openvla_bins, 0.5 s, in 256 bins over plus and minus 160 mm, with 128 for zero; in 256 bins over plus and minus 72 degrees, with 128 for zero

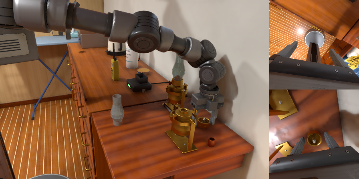R 273 129 830, -1 91 42, 98 -8 18, 67. L -341 -266 1016, -1 90 43, 56 36 -75, 110. Camera 490, 1 -90 -43

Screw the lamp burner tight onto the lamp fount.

128 129 128 128 128 128 101 128 128 128 128 128 128 255
